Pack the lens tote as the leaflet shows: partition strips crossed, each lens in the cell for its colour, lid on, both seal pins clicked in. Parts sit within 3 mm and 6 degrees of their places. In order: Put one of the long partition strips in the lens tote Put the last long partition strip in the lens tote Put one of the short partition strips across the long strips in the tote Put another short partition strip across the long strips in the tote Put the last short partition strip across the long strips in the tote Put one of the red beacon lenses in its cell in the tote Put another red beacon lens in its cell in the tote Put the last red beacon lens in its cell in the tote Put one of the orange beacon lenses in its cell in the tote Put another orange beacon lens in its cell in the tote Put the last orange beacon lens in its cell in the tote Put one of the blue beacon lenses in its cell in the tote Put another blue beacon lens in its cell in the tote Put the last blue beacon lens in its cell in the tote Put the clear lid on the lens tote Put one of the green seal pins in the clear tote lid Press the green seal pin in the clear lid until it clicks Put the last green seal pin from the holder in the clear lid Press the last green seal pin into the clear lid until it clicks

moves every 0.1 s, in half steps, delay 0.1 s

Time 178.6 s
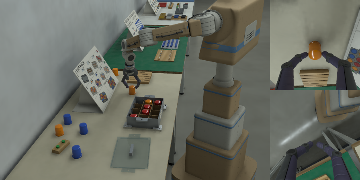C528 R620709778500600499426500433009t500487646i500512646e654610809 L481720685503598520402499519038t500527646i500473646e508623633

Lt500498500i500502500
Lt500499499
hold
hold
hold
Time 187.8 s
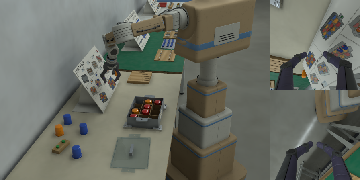C528 R635709776500600500406500467009t500487646i500512646e679610791 L448701673487595527404495472044t500531646i500470647e475608609

hold
hold
hold
L506500528t500502500i500498500
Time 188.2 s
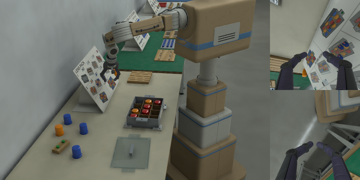C528 R636709776500600500406500467009t500487646i500512646e679610791 L448700673487595527404495472044t500531646i500470647e475608609

R503498499 L514500559503500499500
L521502590504498500500
L523504607504498500500
L524504614504498500500
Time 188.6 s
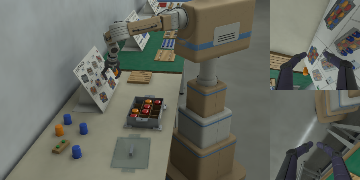C528 R635709776500600500406500467009t500487646i500512646e679610791 L451702686487595529404496471048t500532646i500468647e469609621

L526504615504500500500
L526504615504500500500
L526504615506498501500
L525502617506498501500e492510611
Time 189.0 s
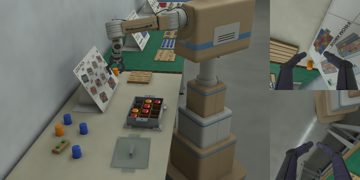C528 R635709776500600500406500467009t500487646i500512646e679610791 L455703710487594531404497471048t500532646i500468647e464613642

L521504615504500500500e500508613
L514502616504500500500
L507504616507498499500
L492504611
